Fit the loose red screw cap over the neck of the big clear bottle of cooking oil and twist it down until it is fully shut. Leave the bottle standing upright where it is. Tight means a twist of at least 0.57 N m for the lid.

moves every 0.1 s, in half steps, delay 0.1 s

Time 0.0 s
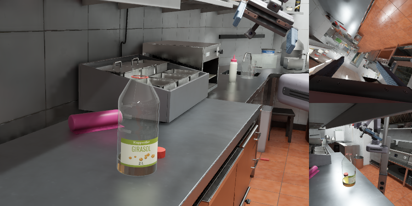C513 R565513471472530409590540486128e638439516

hold
R496504502502500502500
R488510508506500504494
R476522516514502508500
R460536526522502512486
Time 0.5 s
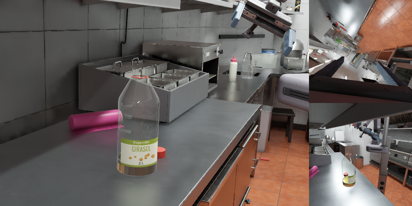C513 R563514472471533410590543487122e637439517

R448552540530500518500
R436566552538500522491
R428574562544498524500
R430576568548492524491
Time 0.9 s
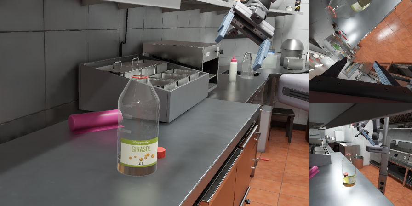C513 R551527482466549420582557500105e630440519

R432576574550488522500
R432574578550486522489
R436574578550482520500
R438574578552476520495
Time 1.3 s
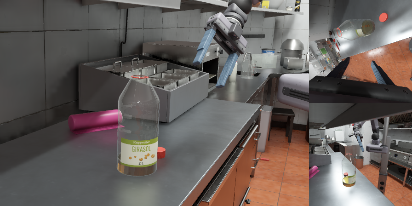C513 R537543499464570438570564531085e618442524

R440574578552470518500
R442574574552464516500
R444574566552458516500
R444576558552452514500
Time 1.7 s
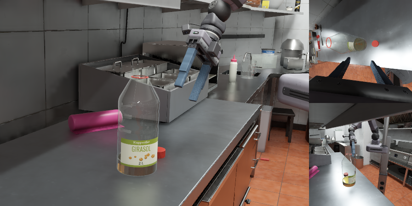C513 R524560515467585459549552569080e604447527

R450576546550444510500
R454576534548440506500
R462570518544440502500
R470562506538446498500
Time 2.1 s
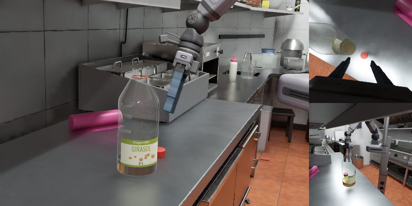C513 R513577524475595479509524597080e589457528

R480550500530454498500
R486538496524464498500
R492526496518474498500
R496516496512484498500
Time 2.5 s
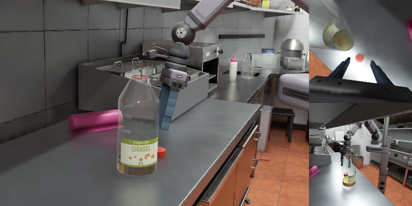C513 R509587524482598492477503597080e580466524

R498508498506492498500
R500504500
hold
hold
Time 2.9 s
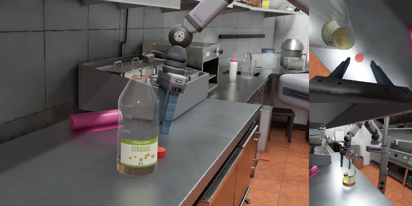C513 R509588524484599495471500596080e578468523

R500502500
R498514494
R496532490
R496552490
R496566494500500500488
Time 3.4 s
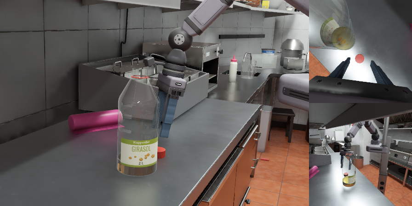C513 R508592523484599495471500596080e576470522

R496562496
R500552498500500500485
R500534500
R500520500
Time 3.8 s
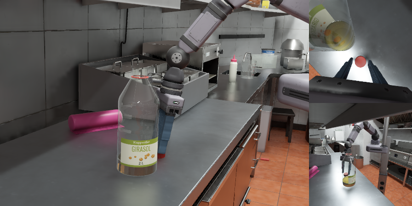C513 R508605522484599495471500596060e571478522

hold
R500502500
hold
R500500500500500502460
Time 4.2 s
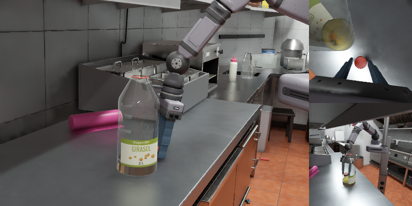C513 R508608522484599495471500596060e570480522

R500500500500500500460
R500500500500500500460
R500500500500500500490
R500500500500500500490
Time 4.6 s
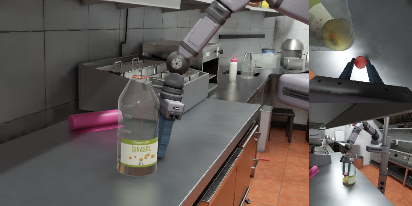C513 R508608522483599495471500596045e570480522

R500500500500500500490
R500500500
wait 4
R500490500500498500500
R502474500
R504452500500496500500
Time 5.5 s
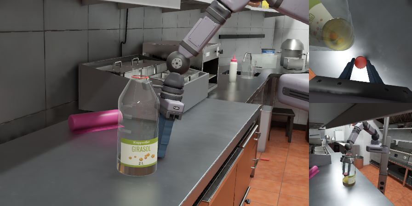C513 R508607522483598495471500596045e570479522

R508430498500494500500
R512406496500492500500
R518386492500490498500
R522378486500488498500
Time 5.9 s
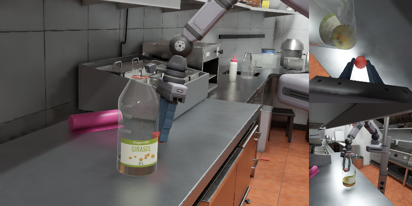C513 R509592522483598495467499594045e577469522

R522376480500486498500
R518374472500484498500
R514376466500482498500
R506378458498480498500
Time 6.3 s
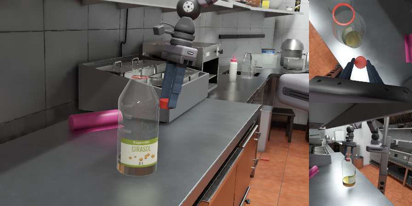C513 R513565517484598493457499590045e590455519

R494382448498478500500
R476396438500476500500
R462412428500476498500
R448442426500478498500
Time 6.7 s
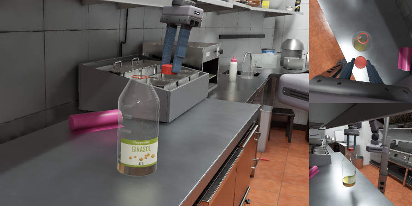C513 R512539507485598490443499582045e596451516

R442472432500480500500
R444494446498484500500
R454506460498488502500
R468510474
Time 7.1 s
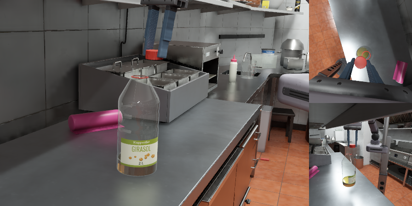C513 R500530493488599489431500573045e584461511

R482508486500498502500
R492504494500498500500
hold
hold
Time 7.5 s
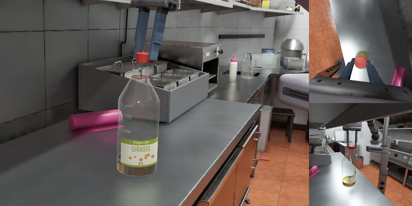C513 R495532489488599488429500570045e579466509

hold
R498508504500502500500
R494514510500506500500
R488514522500506500500
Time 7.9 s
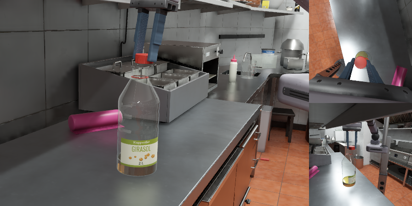C513 R495533489488599488430500571045e579466509

R486510528500506500500
R490508524
R494506514
R496504506500500502500
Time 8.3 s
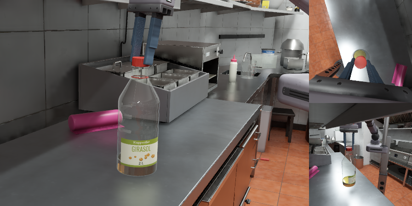C513 R493536494488599488432500573045e578468511

R498506502
R500510500
R500512500
R500512500
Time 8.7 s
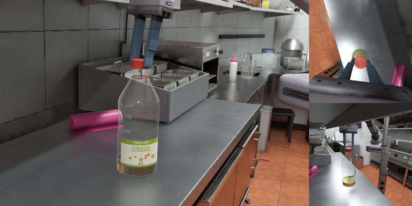C513 R493537495487598488432500574045e578468511

R500512500
hold
R500502500
hold
